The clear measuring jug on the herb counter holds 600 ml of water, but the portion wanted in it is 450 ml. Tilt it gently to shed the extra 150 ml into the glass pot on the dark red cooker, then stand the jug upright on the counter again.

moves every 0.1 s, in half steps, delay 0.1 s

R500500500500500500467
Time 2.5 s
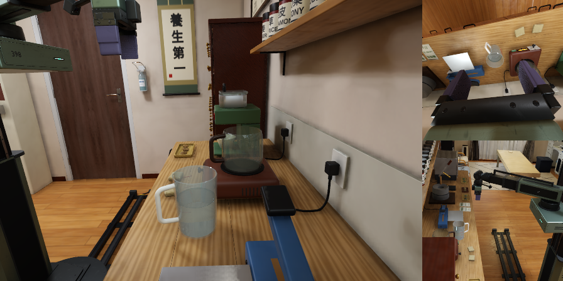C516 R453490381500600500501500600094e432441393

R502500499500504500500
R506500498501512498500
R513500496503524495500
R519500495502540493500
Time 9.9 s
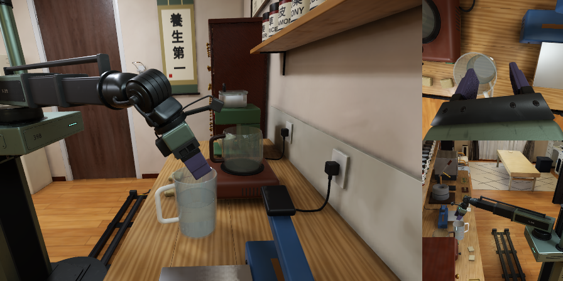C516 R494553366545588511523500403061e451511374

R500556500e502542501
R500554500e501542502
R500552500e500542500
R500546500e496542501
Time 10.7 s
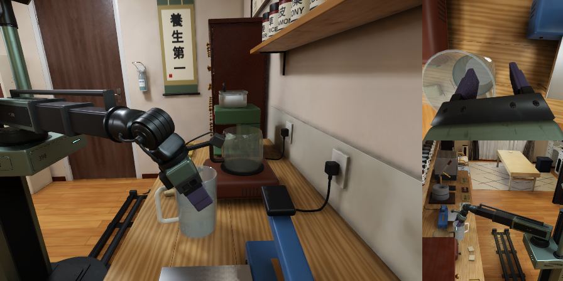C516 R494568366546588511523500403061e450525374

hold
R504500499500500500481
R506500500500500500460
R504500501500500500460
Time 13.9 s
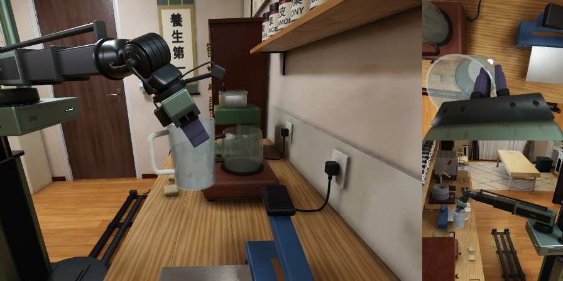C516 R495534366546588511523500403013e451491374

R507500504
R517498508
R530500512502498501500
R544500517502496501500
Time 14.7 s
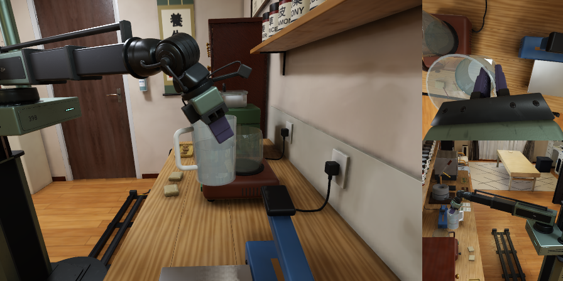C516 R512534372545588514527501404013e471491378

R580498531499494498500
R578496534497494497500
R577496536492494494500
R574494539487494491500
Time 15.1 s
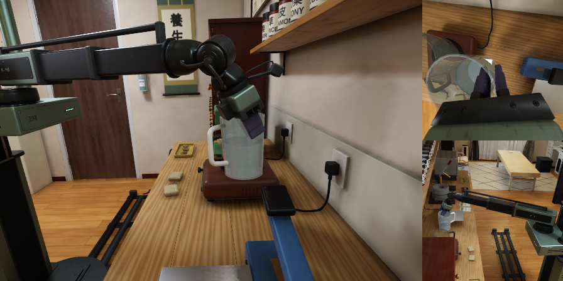C516 R531534379546588513531497405013e487491385

R569490545482494487500
R566486548479494483500
R551482548476496482500
R533480545476496482500
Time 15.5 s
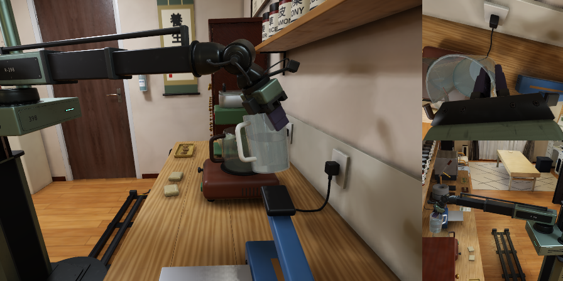C516 R546532389556583500534478408013e496491399

R513476540476498482500
R499474534476498482500
R486470531474498482500
R478468531476500482500
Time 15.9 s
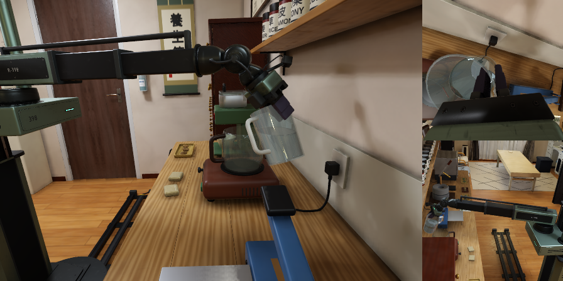C516 R550528396566574487531458415013e493491409

R477472527481500483500
R481478520484500486500
R487486514489500491500
R492490508495500495500
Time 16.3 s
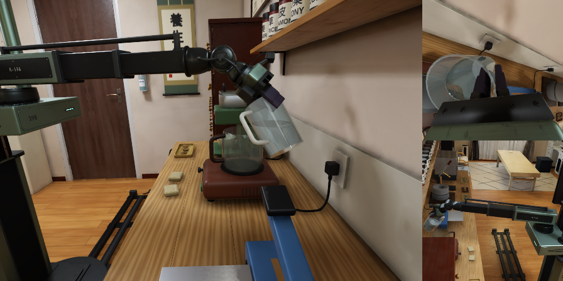C516 R545521402575562475524440423013e484491420

R495494504497500497500
hold
hold
R498498501498500499500
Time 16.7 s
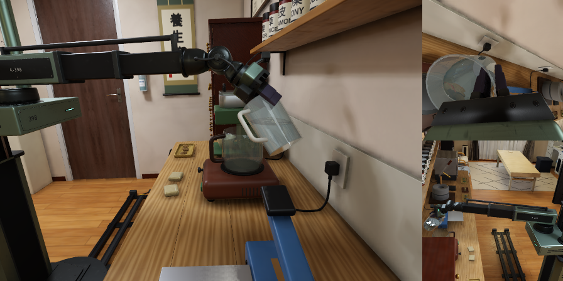C516 R545521403576560474523439424013e483491421

hold
hold
hold
hold
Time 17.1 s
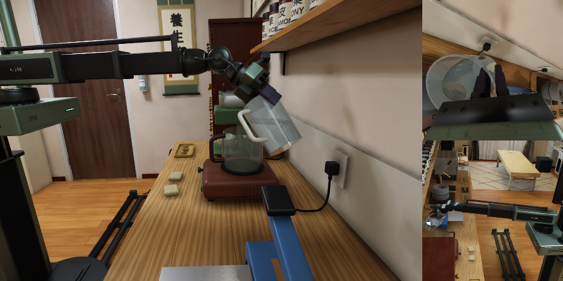C516 R545521403575560474523438425013e483491421

hold
hold
hold
hold
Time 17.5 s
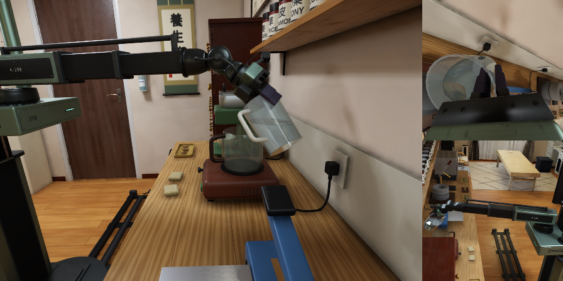C516 R545521403575560474523438425013e483491421

R491492511495500495500
R481486522490500493500
R474480532487500489500
R473476537485500485500
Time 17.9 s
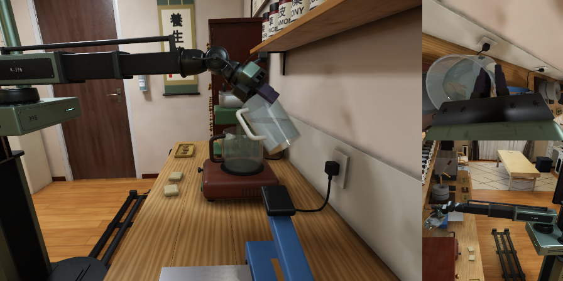C516 R542519406577556471521433428013e479491427

R472472535484500486500
R476470532484498486500
R482474524486500487500
R488478516487500489500
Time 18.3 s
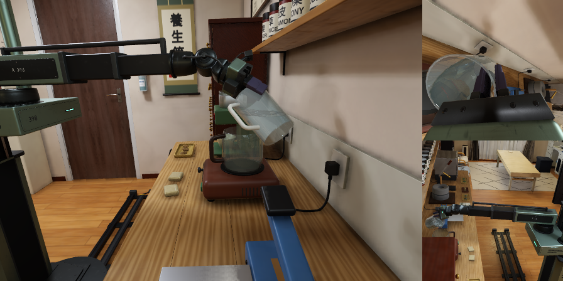C516 R537513413583544465514424437013e471491435

R494482510490500493500
R495486505492500494500
R497488503494500493500
R496490501
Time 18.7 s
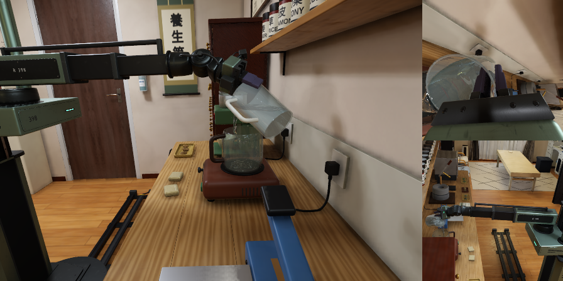C516 R536510415584538462511419442013e470491437

R496492501497500497500
R497492503495500497500
R499492502495500497500
R499492502497500497500
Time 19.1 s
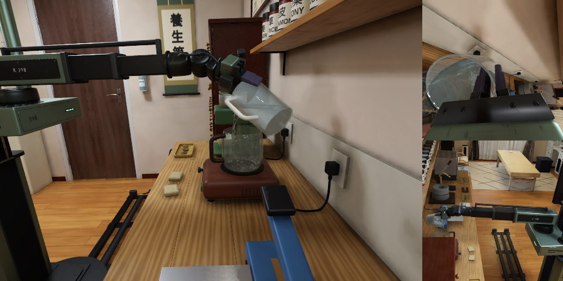C516 R535509416585536461509417444013e469491438

R498494501497500497500
R496494501497500497500
R497492503497500497500
R497492503497500497500
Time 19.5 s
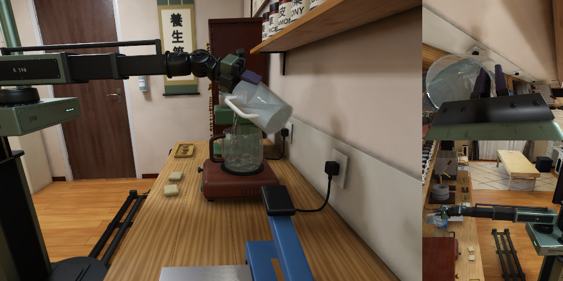C516 R535508416585534460508416446013e469491438

R499494502497500497500
R498494501497500497500
R498494501497500497500
R496494501497500497500
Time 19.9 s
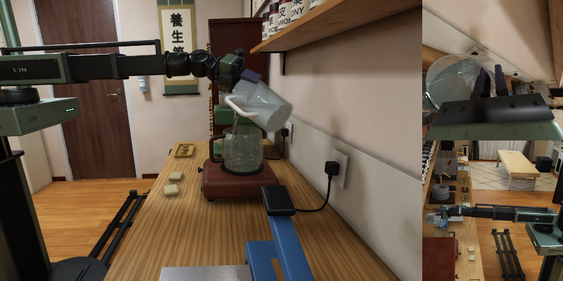C516 R535507416586532460507415447013e468491439

R497494503497500497500
R499494502497500497500
R498494501497500497500
hold
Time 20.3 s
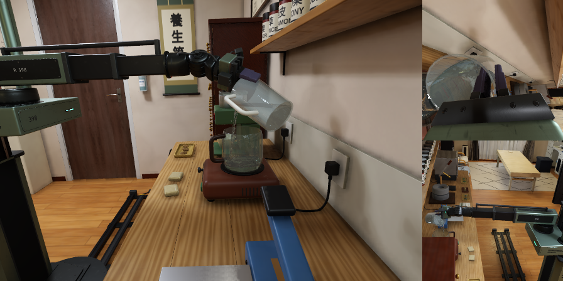C516 R535506417586530459506415448013e468491439

R499502498500500500500
R503510497505498503500
R506520492513498509500
R508528485516500512500
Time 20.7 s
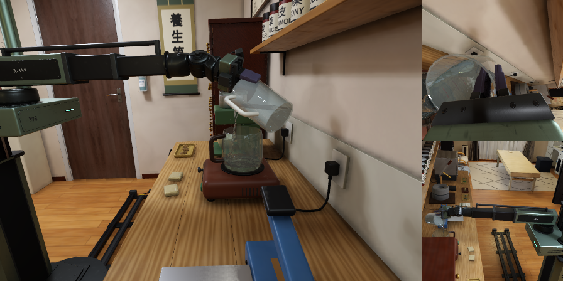C516 R535508416586534461508417445013e469492437

R516534475521502515500
R523536464523502516500
R528534459521500517500
R528528459519500515500
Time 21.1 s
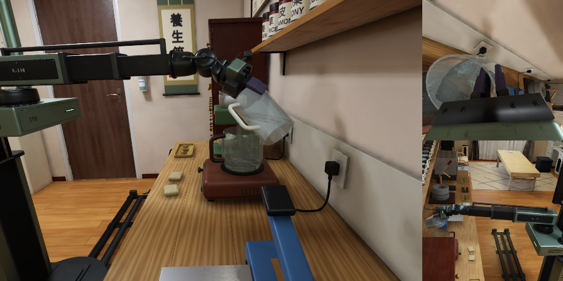C516 R540517410580551468518429432013e477492428

R522518469513500511500
R513508480507500504500
R504502491
R499500498500500500500
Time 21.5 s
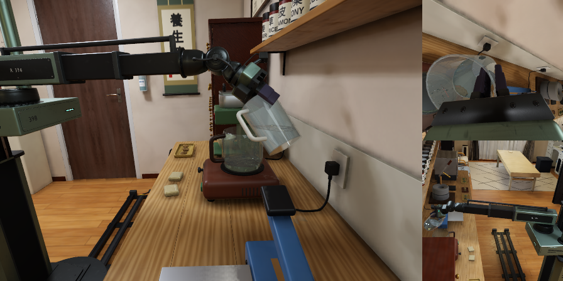C516 R544520404576559473523437425013e482492422

hold
hold
hold
hold
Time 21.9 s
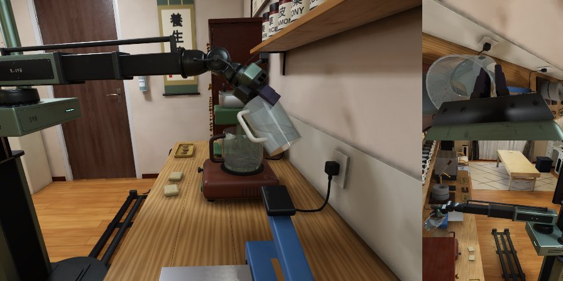C516 R544521404576559473523437426013e483492422

hold
hold
hold
R499500498502500501500
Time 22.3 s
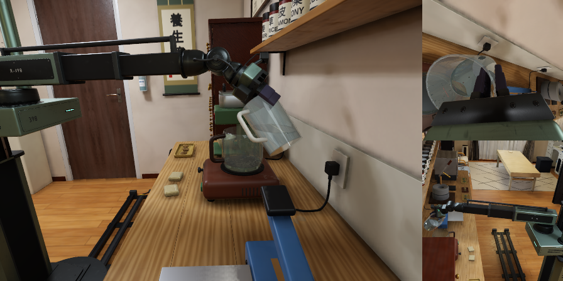C516 R544521404576559473523437426013e483492422

R502504493505500505500
R509512487510500507500
R514518482515500510500
R516524477520500513500
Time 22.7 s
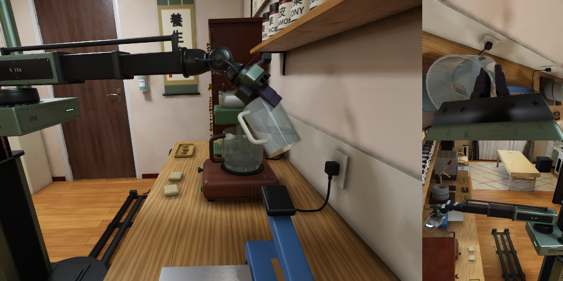C516 R546523402573565478526444421013e487491417

R515526473524500518500
R510526470524500520500
R503524466526502518500
R485522463526502518500
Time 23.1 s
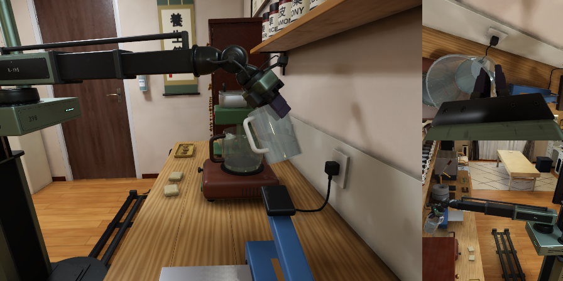C516 R549529396563577491533464413013e495491405

R470520459526504520500
R450516454526506520500
R434512450526506518500
R424506453523506514500
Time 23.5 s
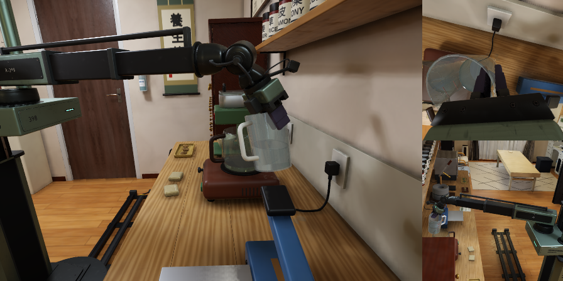C516 R541534386550586507533488406013e491491390

R422504458518506512500
R421502462513506509500
R417502465508506506500
R414502468503506503500
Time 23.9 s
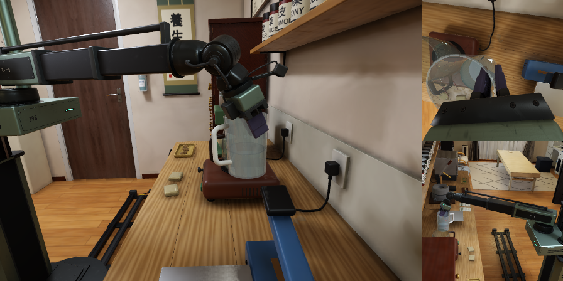C516 R524534377544588516530502405013e478491380

R415500470501506502500
R415500470502506501500
R417500472502506501500
R428500475
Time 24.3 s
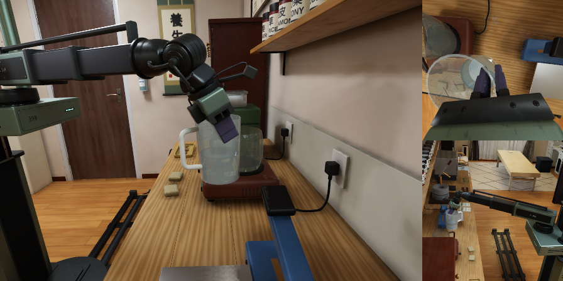C516 R506535370544589514526503403013e460491375

R445500480500504500500
R465500487
R479500491
R489500497
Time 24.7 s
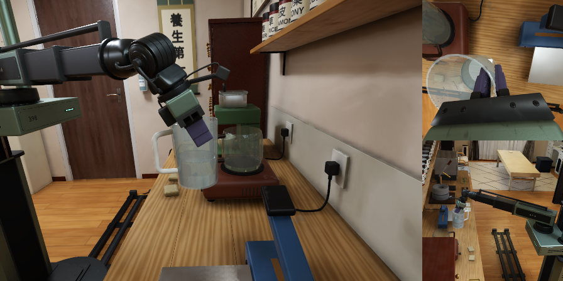C516 R495535366544589513523502403013e452491374

hold
R499500502504500501500
R500500500
hold
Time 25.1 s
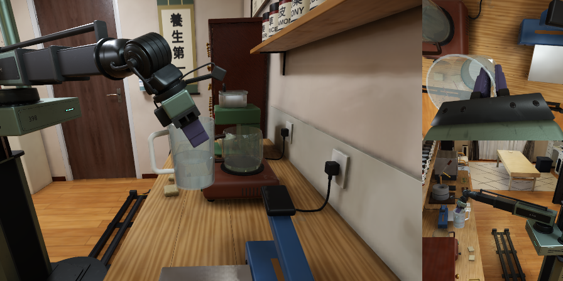C516 R494535366544589513523503403013e452491373

hold
hold
hold
R499500502
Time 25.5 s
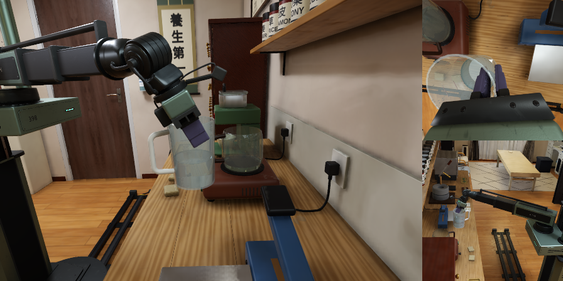C516 R494535366544589514523503403013e452491373

hold
hold
hold
R498504501e498506501
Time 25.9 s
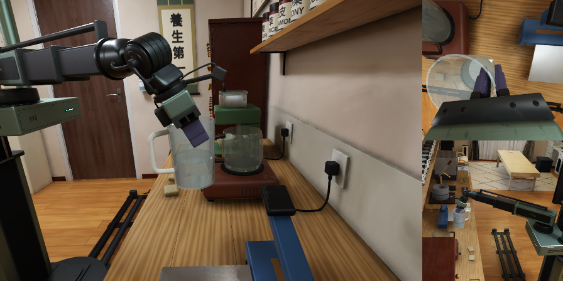C516 R494535366544589514523503403013e452491373

R498512501e498516501
R498526501e500528500
R498540501e502538499
R500550500e504544501
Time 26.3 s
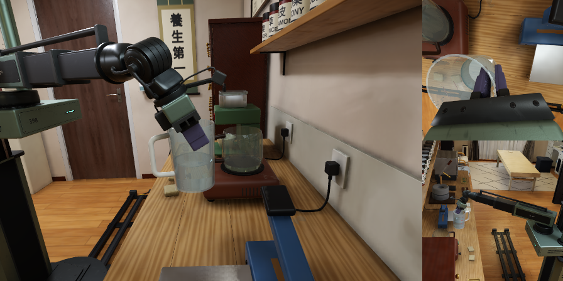C516 R494539366544589514523503403013e452497373

R500552500e504544501
R498552501e502544499
R498552501e502542499
R498552501e502542499
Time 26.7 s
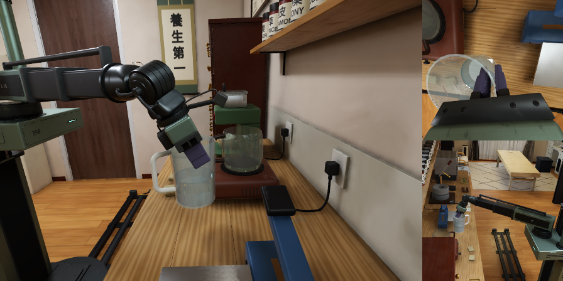C516 R494549366543589513523503403013e452507374

R498552499e502542499
R498550499e500542500
R500550500e502542499
R500552500e502542499
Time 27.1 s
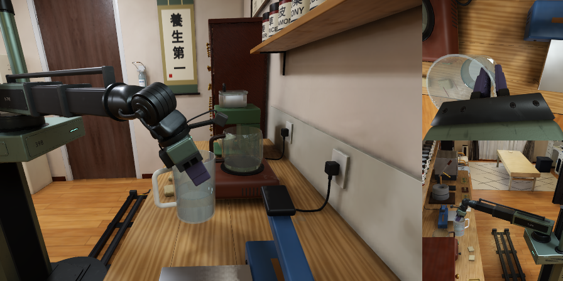C516 R494559366543589513523503403013e452517373

R498548501e500542500
R498538501e494542500
R498520501e498526499
R498504501502500501500e500508500
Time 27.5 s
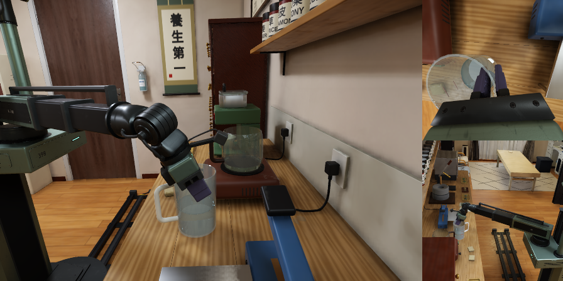C516 R494568366544589514523504403013e452525373

Re501502502
hold
hold
R500502500500500500540
